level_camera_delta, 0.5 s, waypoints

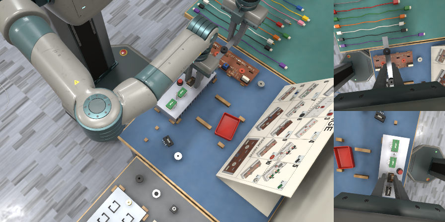R 93 868 488, 0 100 0, -77 0 64, 29. L 231 801 613, 0 100 0, 77 0 -64, 18. Base. Camera 920, 0 92 40, 100 0 0

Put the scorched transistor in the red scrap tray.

R501456499500503500496 L500500500500500500497 B500500500
